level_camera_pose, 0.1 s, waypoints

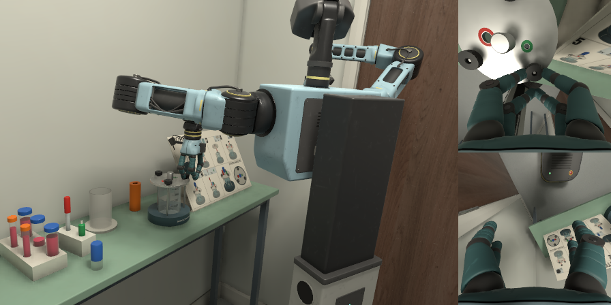R 336 136 1355, 0 100 0, -86 0 -51, 112, tips 19 -66 131, 19 66 131, -19 66 131, -19 -66 131. L -106 384 1157, 0 100 0, 36 0 93, 18, tips 20 17 129, 19 -17 130, -19 -3 131, -19 5 130. Base. Camera 546, 2 24 97, 100 -8 0
R584534589500600500414500449112t500500500i500500500m500500500r500500500 L473596539500600500536500593018t500500500i500500500m500500500r500500500 B500500500

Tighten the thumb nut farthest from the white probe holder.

L473596539500600500542500591003t499467480i500547460m500544451r500455453 B500499500
